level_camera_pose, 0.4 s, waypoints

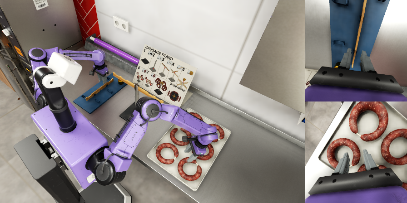R 232 1032 531, -30 95 -5, -18 0 98, 43. L -314 1020 1088, -1 100 0, -80 -1 61, 30. Base. Camera 1104, 3 75 66, 100 -4 0
R558758383470595495482500598043 L421755522499600500420499561030 B500500500

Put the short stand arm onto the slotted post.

L421767522499600500420500561030
